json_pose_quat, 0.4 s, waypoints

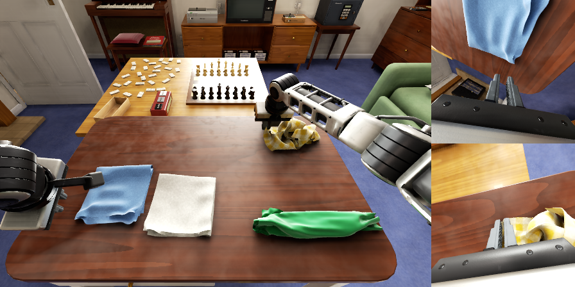R 658 -182 816, 36 -1 -93, 0 -100 1, 6. L 317 328 899, 30 35 -89, -94 -2 -33, 15. Base. Head 0 46. Camera 120 0 1277, 70 0 -72, 0 -100 0
{"right": {"position": [0.658, -0.182, 0.816], "rotation": [0.006, 0.983, 0.003, 0.183], "gripper": 0.006}, "left": {"position": [0.317, 0.328, 0.899], "rotation": [0.238, -0.715, 0.657, 0.010], "gripper": 0.015}, "base": [0.000, 0.000, 0.000], "head": [0.000, 0.799]}

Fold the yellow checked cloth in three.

{"right": {"position": [0.657, -0.182, 0.816], "rotation": [0.005, 0.983, 0.003, 0.183], "gripper": 0.003}}
